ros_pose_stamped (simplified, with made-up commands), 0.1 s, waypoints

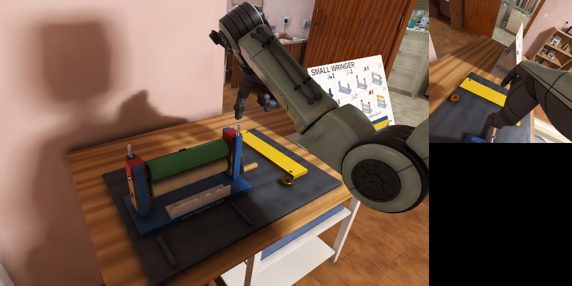R 711 -72 188, 23 0 -97, -1 -100 -1, 55, tips 19 6 149, 20 106 150, 8 53 90, -13 49 80. Base. Camera 219 388 474, 71 -48 -51, -55 -84 2
pose: {position: {x: 0.7113, y: -0.0720, z: 0.1883}, orientation: {x: -0.993, y: 0.007, z: -0.118, w: 0.003}}
gripper: {position: 0.0546}
thumb: {thumb_x: 0.0193, thumb_y: 0.0055, thumb_z: 0.1486}
index: {index_x: 0.0197, index_y: 0.1057, index_z: 0.1501}
middle: {middle_x: 0.0076, middle_y: 0.0526, middle_z: 0.0896}
ring: {ring_x: -0.0133, ring_y: 0.0486, ring_z: 0.0797}
base: {forward: 0.0000, left: 0.0000, turn_left: 0.000}

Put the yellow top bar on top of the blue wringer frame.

pose: {position: {x: 0.7147, y: -0.0931, z: 0.1703}, orientation: {x: -0.995, y: 0.007, z: -0.095, w: -0.002}}
thumb: {thumb_x: 0.0194, thumb_y: 0.0058, thumb_z: 0.1486}
index: {index_x: 0.0197, index_y: 0.1059, index_z: 0.1500}
middle: {middle_x: 0.0074, middle_y: 0.0529, middle_z: 0.0891}
ring: {ring_x: -0.0133, ring_y: 0.0486, ring_z: 0.0791}
base: {forward: 0.0004, left: 0.0000, turn_left: 0.001}
